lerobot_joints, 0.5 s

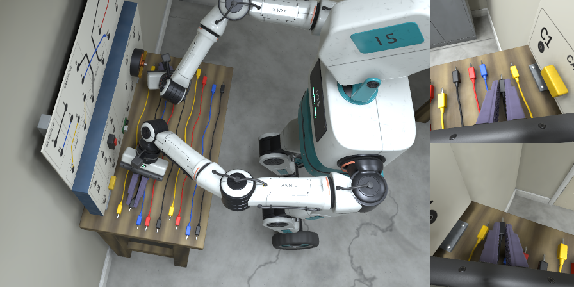R joints 91 13 -123 71 -109 95 -32, 559 -275 20, 13 -71 -69, -99 -10 -9, 12. L joints 82 1 -106 47 -122 90 -55, 641 189 20, 27 59 -76, 94 -32 9, 12. Torso joints 327. Camera 503 537 1464, -7 -35 -93, -100 1 7
{"right_j1.pos": 90.9, "right_j2.pos": 12.9, "right_j3.pos": -122.5, "right_j4.pos": 70.9, "right_j5.pos": -108.8, "right_j6.pos": 94.9, "right_j7.pos": -32.0, "right_grip.pos": 9, "left_j1.pos": 82.2, "left_j2.pos": 1.3, "left_j3.pos": -106.0, "left_j4.pos": 46.6, "left_j5.pos": -121.6, "left_j6.pos": 89.9, "left_j7.pos": -55.4, "left_grip.pos": 9, "t1.pos": 327.2}

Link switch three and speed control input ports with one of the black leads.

{"right_j1.pos": 94.5, "right_j2.pos": 14.4, "right_j3.pos": -121.9, "right_j4.pos": 76.8, "right_j5.pos": -108.9, "right_j6.pos": 96.1, "right_j7.pos": -32.5, "right_grip.pos": 5, "left_j1.pos": 86.5, "left_j2.pos": 5.5, "left_j3.pos": -104.9, "left_j4.pos": 56.3, "left_j5.pos": -120.9, "left_j6.pos": 91.6, "left_j7.pos": -55.1, "left_grip.pos": 0, "t1.pos": 327.2}
